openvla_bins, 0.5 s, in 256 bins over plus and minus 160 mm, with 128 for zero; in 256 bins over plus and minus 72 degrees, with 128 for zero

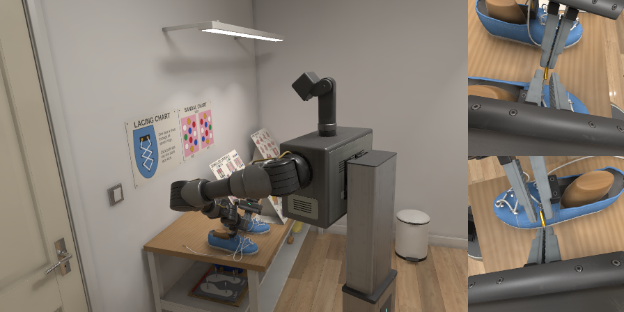R 54 346 1679, -30 93 -21, -89 -19 43, 2. L 38 351 1645, 29 46 84, 89 19 -42, 13. Base. Camera 852, -7 -96 -25

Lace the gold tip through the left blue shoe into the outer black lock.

128 128 128 128 128 128 1 128 128 128 128 128 128 0 128 128 128
